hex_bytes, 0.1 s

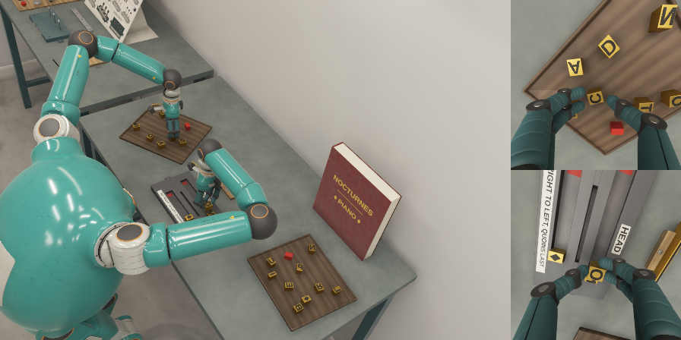R -2 1272 1083, 1 100 1, 58 -1 82, 17, tips 0 -18 146, 12 12 146, -12 19 147. L -157 1285 1427, -1 100 0, -35 0 94, 31, tips 0 24 145, 12 -23 146, -12 -23 146. Base. Camera 1336, 9 71 70, 99 -12 0

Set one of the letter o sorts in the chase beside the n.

801800804800800800FE880080D8008007F48008007F3800800800800800800800C21800800800800800800800800800800800800
